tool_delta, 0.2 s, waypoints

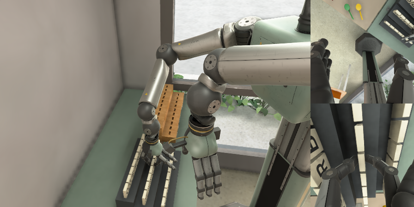R -33 927 812, 0 100 1, 98 0 -19, 8, tips 0 -15 145, 23 103 129, 0 11 147, -23 103 129. L 99 546 455, 0 100 0, -31 0 95, 126, tips 0 76 145, 23 -74 147, 0 -74 147, -23 -74 147. Base. Camera 1796, -1 58 82, 100 2 0

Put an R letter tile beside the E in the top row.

R500499489500500500492t500514494i500492506m500479489r500492506 L500500500500500500500 B500500500
